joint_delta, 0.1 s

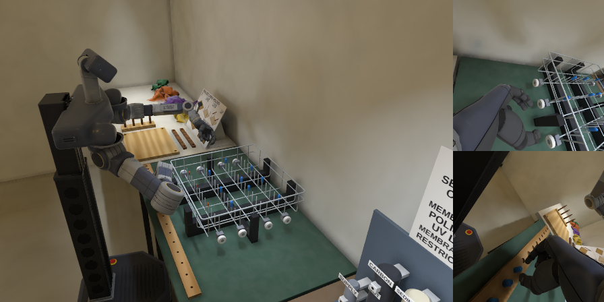R joints 43 71 -120 121 79 -35 -49, 243 4 49, 15 18 -97, -48 87 9, 10, tips 15 29 124, 15 65 126, 6 43 74, -10 40 66, -21 39 59. L joints 69 71 -84 76 114 -62 32, 537 251 172, -16 -87 -47, -90 -6 43, 46, tips 14 -16 124, 23 -77 125, 6 -78 125, -10 -40 66, -22 -39 59. Torso joints 574. Base. Camera 264 -1349 986, 21 85 -48, 97 -23 0

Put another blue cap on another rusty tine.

R501483480485485511491496t500505500i500495500m500500500r500500500l500500499 L500500500500500500500499t500500500i500500500m500500500r500500500l500500500
